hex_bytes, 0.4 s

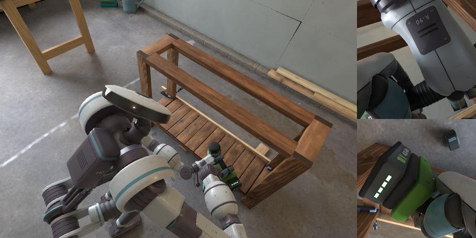R 417 1214 518, 87 7 48, -11 99 4, 0, tips 21 68 147, 30 78 154, 6 71 153. L 350 1231 585, 82 40 41, -34 92 -21, 13, tips 21 -32 152, 24 -76 153, 9 -56 78. Base. Camera 1585, 5 80 59, 100 -6 0

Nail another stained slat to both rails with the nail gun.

8027FE835800800800FFF8008008008008008008008008007F082283F800800800F9F7DE96A86C7DB71F855800800800800800800
